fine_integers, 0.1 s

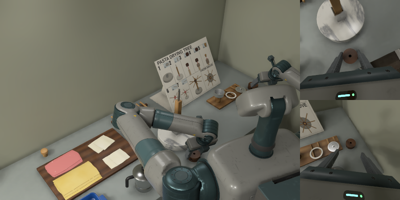R 753 -594 88, 60 -14 -79, -24 -97 -1, 90. L 468 -30 18, 37 0 -93, 2 -100 0, 57. Base. Camera -448 525 1156, 74 -27 -61, -35 -94 -1
75342,-59436,8831,28787,-3544,9989,9014,46783,-3029,1817,-30823,-252,-5983,5657,0,0,0

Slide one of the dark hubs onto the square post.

75341,-59431,8836,28788,-3544,9985,9014,46787,-3075,3527,-30823,-253,-5984,4658,1,-14,-2
